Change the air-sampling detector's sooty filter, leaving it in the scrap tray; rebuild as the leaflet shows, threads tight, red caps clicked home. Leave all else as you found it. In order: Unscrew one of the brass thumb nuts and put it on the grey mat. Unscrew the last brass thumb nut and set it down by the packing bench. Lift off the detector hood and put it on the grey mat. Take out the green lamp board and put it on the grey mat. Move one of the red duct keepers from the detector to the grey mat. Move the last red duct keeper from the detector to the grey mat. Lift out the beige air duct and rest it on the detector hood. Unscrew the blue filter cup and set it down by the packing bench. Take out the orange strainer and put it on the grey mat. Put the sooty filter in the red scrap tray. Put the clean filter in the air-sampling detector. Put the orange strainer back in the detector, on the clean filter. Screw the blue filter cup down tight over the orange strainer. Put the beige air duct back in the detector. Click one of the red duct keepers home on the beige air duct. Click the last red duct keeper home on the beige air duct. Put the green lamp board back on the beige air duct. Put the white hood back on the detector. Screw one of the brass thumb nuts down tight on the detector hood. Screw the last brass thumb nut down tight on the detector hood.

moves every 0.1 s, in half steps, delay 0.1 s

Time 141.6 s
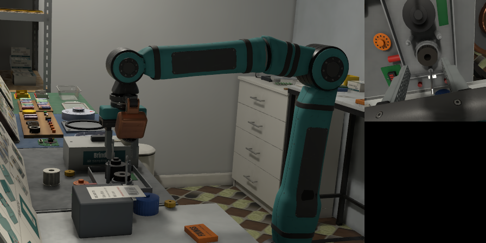C510 R468591593500600500595500531054

R504548501
R502532501
R502520501
R502510501
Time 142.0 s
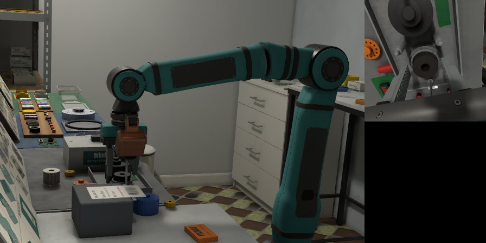C510 R468599593500600500595500530054

R502504501500500500460
R502500501500500500460
R502498501500500500460
R502498501500500500490
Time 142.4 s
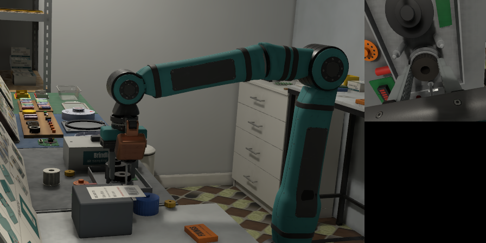C510 R468600593500600500595500530041

R502498501500500500490
R502498501500500500490
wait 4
R502480501
R502458501
R502426501
R499398502
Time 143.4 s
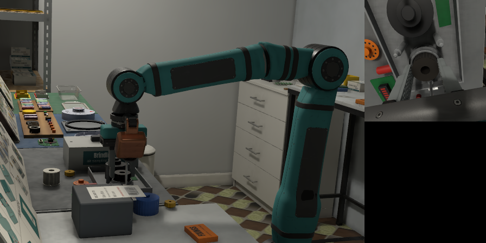C510 R468597593500600500595500530041

R493380508500508500500
R483374522500520500500
R463394545500542500500
R442418569500562500500
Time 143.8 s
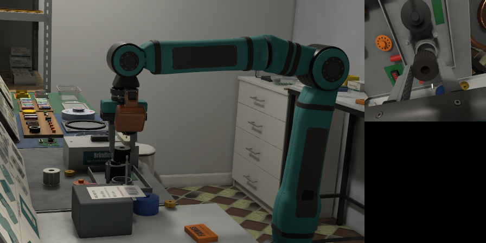C510 R466578595500600500597500525041

R422452587502580500500
R412476598502590500500
R408492602502594500500
R407498605502596500500
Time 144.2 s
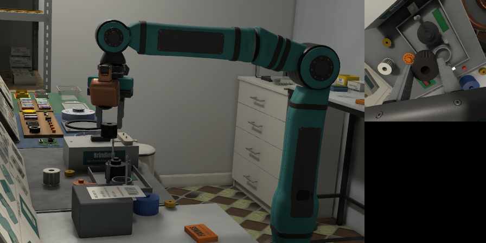C510 R454570609501600499598499481041

R408500605502596501500
R407500604503596501500
R408498603501596502500
R407498605501596502500
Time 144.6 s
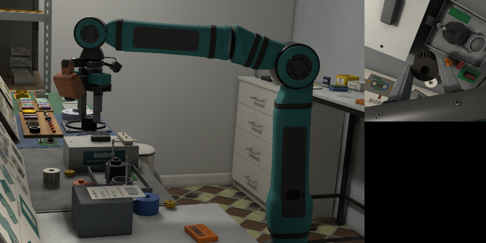C510 R438570625501600500574499433041

R408500605501596501500
R408500604502596501500
R407500602502596501500
R407500602502596501500
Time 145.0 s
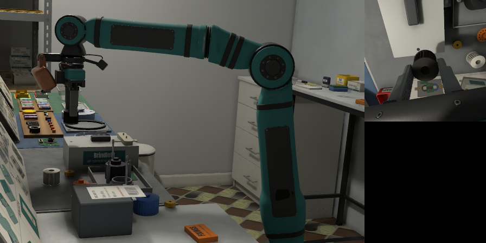C510 R423570642500600499528499404041

R406502602502594500500
R402504598502592500500
R394512586502586500500
R389520568502576500500
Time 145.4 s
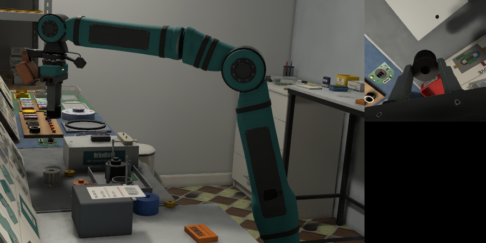C510 R407570659500600499475500403041

R382534540500558500500
R379544514501540502500
R383550491501522502500
R391552476
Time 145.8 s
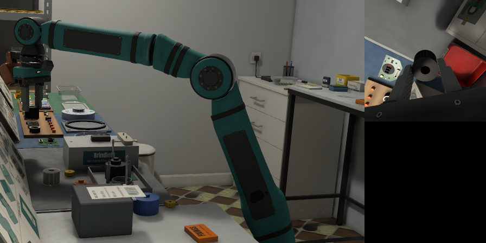C510 R387576665500600500446500416041

R408546470
R426540473
R445528480
R461520486
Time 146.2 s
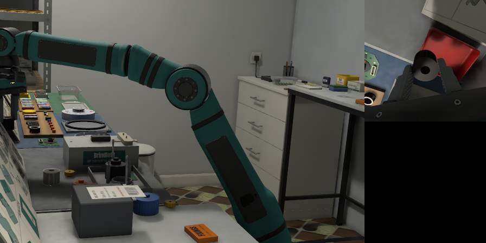C510 R372584661500600500444500417041

R473512489
R483506492
hold
R498498497
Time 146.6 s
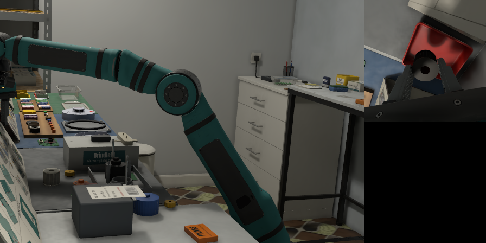C510 R367586660500600500444500417041

hold
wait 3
R505496497
R504496495
hold
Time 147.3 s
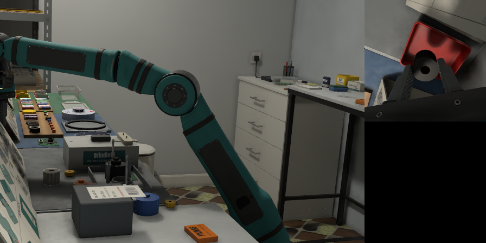C510 R367587660500600500444500417041

hold
R502498499
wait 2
R503506501500504500500
R502514503500508500500
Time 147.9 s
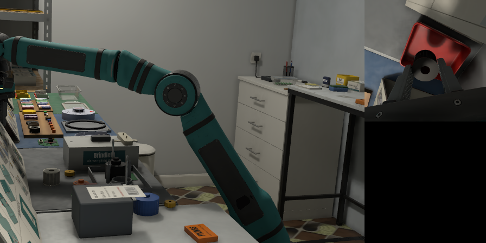C510 R367587659500600500444500417041

R501530504500510500500
R501540504500510500500
R501548502
R503548500
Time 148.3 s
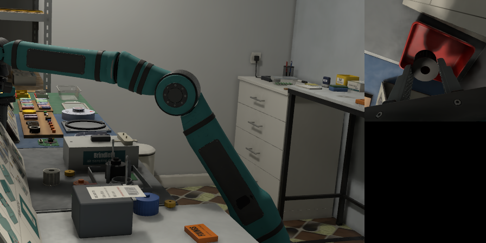C510 R367592660500600500439500421041

R502540499
R503530498
R503520498
R503514498
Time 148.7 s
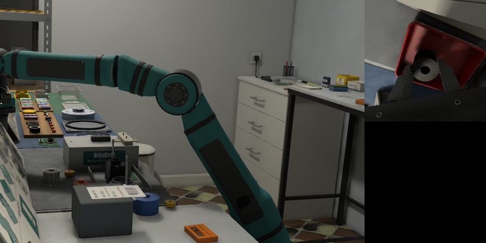C510 R367599660500600500439500421041

hold
hold
hold
R502500499
R502498499500500500510
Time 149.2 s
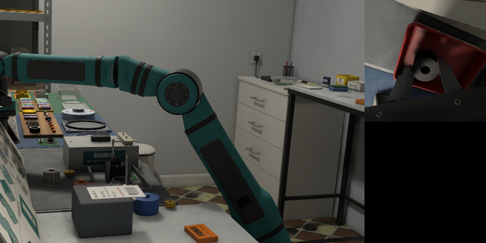C510 R367600660500600500439500421041

hold
hold
hold
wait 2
R502478499
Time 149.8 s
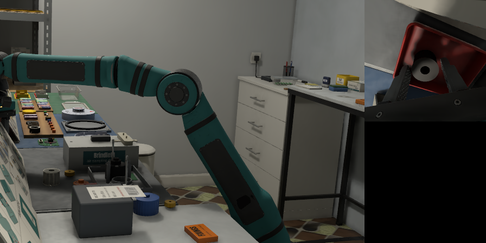C510 R367601660500600500439500421051

R504456499
R507426499
R517408502
R541410511
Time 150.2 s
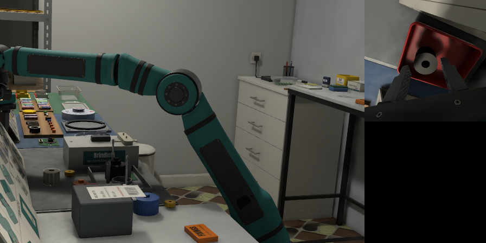C510 R367591660500600500439500421051

R570424519
R604440526
R621454525500502500500
R633462508500506500500
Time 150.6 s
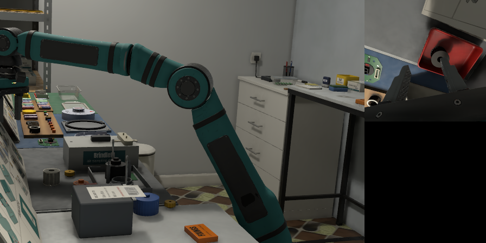C510 R381581664500600500439500421051

R632468481500512500503
R615474439502520499500
R594482404502526499500
R572490379502530499500
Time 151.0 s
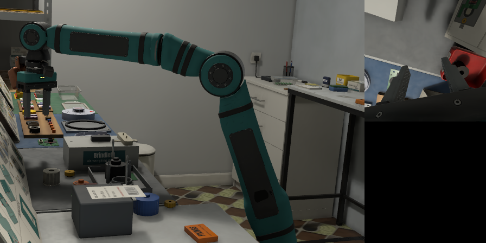C510 R400576657500600500431500427054

R560496369500532500500
R553496365500532500500
R551496361500532500500
R550496361498532499500
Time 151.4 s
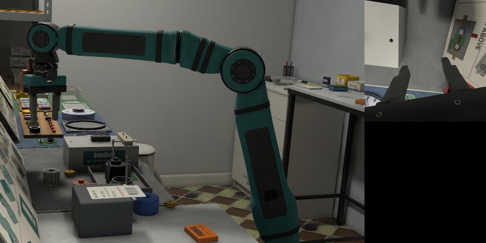C510 R409576636500600501419500441054

R550496360498532499500
R550498363497532501500
R549502364499532502500
R546518371500530500500
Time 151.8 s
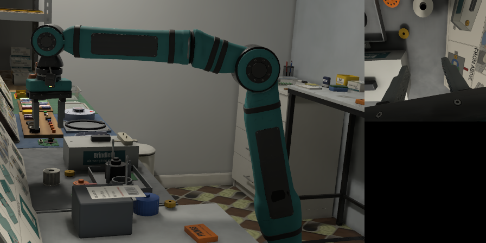C510 R417576613500600500410500457054

R542538385500526500500
R529560417498520499500
R518572451
R509566480
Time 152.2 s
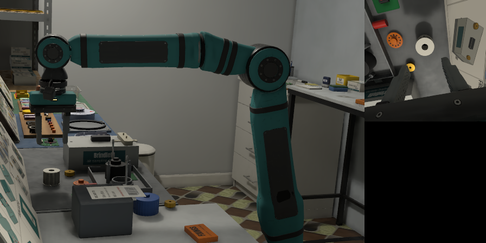C510 R422585597500600501405500469054

R504552493
R503534497
R503522499
hold
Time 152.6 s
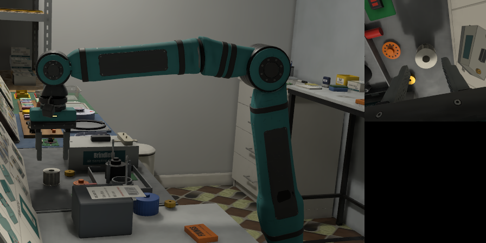C510 R423592596500600500405500469054

hold
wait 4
R501498503
hold
hold
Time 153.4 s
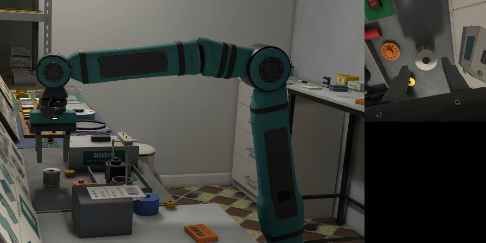C510 R423593596500600500405500469054

hold
R502498501
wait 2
R500512500
R501528498
R499538497
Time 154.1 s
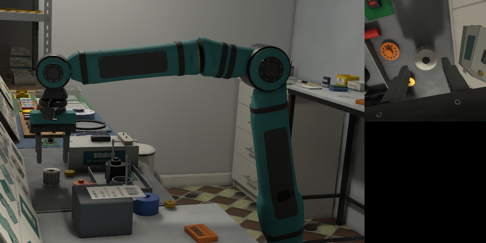C510 R423595597500600500405500469054

R501538498
R500530500
R502522501
hold
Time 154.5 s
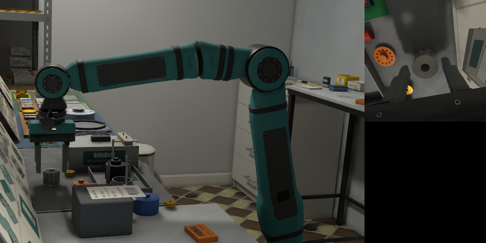C510 R422601596500600500405500469054

hold
hold
R502498501500500500460
R502498501500500500460
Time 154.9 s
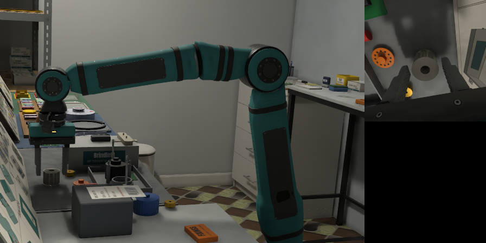C510 R422601596500600500405500469041

R502498501500500500460
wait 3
R502480501
R502460501
R502428501
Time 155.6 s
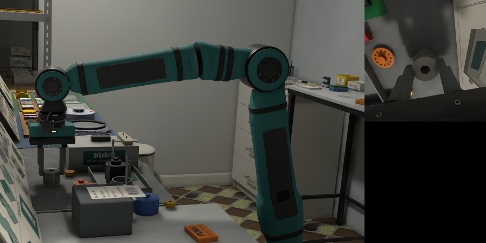C510 R422600596500600500405500469040

R504402499
R511382499
R523376499
R553388498
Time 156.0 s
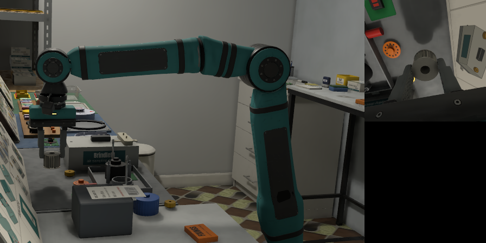C510 R423585596500600500405500469040

R583408495
R611440494
R626468493
R633488492
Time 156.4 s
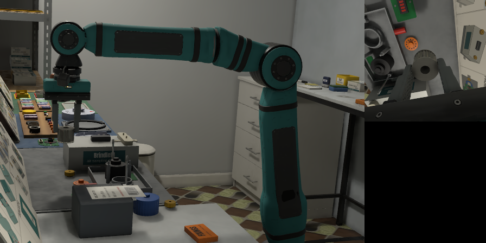C510 R436571595500600500405500469040

R633500490
R629516491
R618538494
R592566494
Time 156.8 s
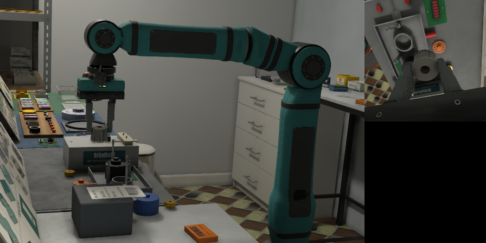C510 R458572594500600500405500469040

R564586498
R534590498
R517580499
R506560500
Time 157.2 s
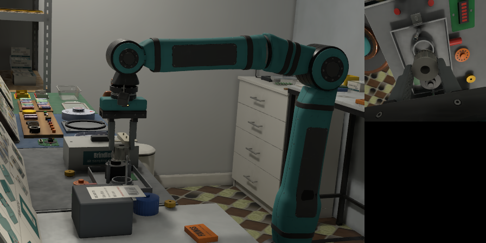C510 R468585593500600500405500469040

R504542501
R502528501
R502518501
R502510501
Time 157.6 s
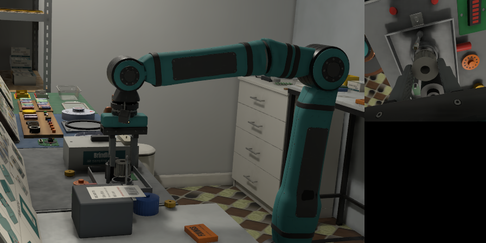C510 R468593593500600500405500469040

hold
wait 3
R502498501
R502502501
R502506501
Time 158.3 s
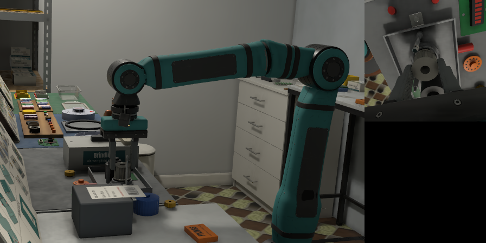C510 R468594593500600500405500469040

R502508501
R502510501
R502512501
R502512501
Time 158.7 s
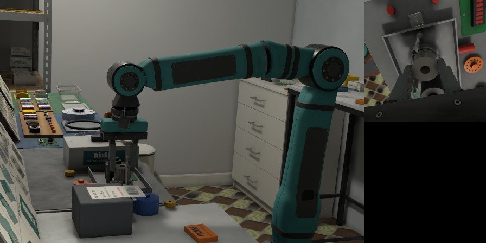C510 R468596593500600500405500469040

R502512501
R502512501
R502512501
R502512501
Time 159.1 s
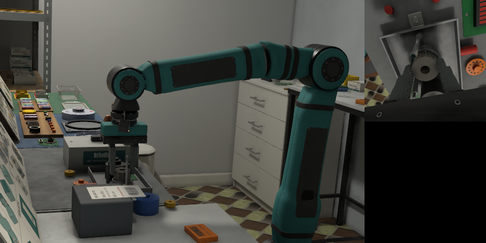C510 R468598593500600500405500469040

R502512501
R502512501
R502512501
hold
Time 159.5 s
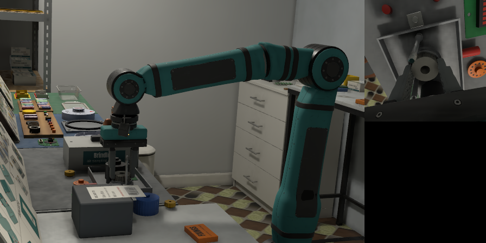C510 R468600593500600500405500469040

R502498501
hold
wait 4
R502498501500500500513
hold
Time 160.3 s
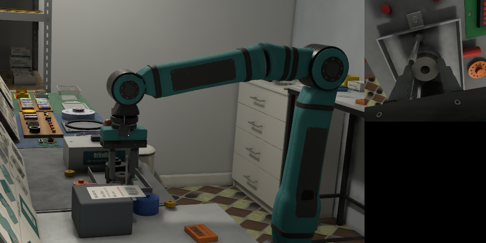C510 R468600593500600500405500469051

R502498501500502500500
hold
hold
hold
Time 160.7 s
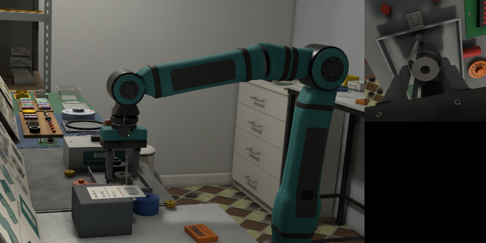C510 R468600593500600500405500470053

R502478501
R502456501
R497420501500496500500
R491394501499488502500
R465386504500464500500
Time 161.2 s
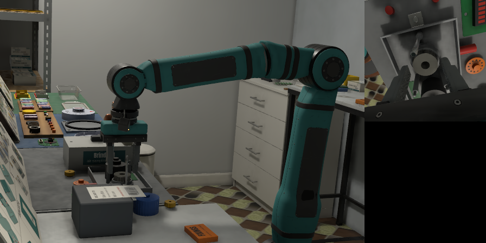C510 R468593593500600500405500469053

R434396507500436500472
R404434510500408500500
R386474512500390500500
R392526513500394500500
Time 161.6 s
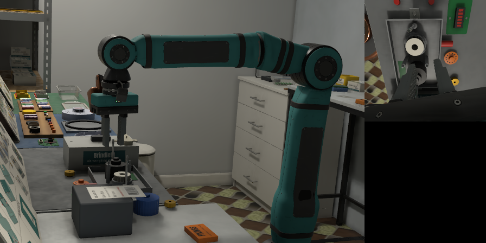C510 R457577594500600500422500437025

R407564511500410500500
R439586509500440500500
R468586505499468503500
R490572502
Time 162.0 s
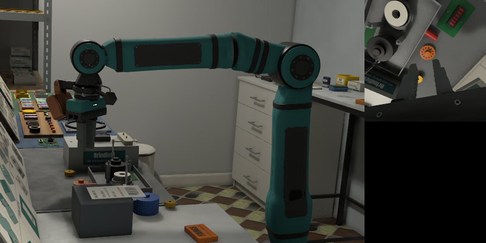C510 R442587596501600500460500408025

R500554500501496502500
R501536502
R500522500
hold
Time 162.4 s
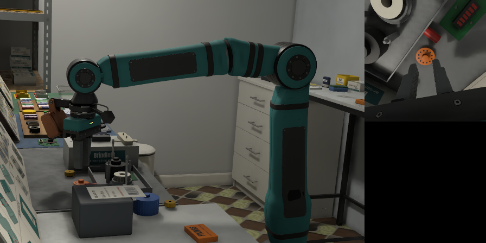C510 R442596596500600500463500407025

R502504499
hold
hold
R503498501
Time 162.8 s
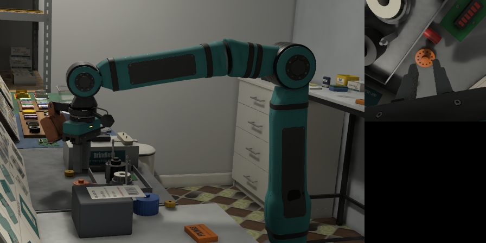C510 R442597596500600500463500407025

hold
R503506501
R501520502
R501532502
R501536502
R503530501
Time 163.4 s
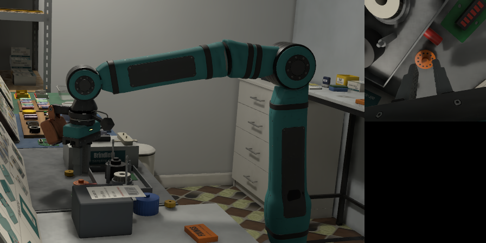C510 R441601596500600500463500407025

R502522499
R502512499
R502506499
hold
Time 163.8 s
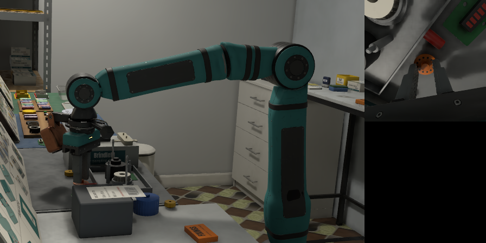C510 R441605596500600500463500407025

hold
R503498501498500501475
hold
hold
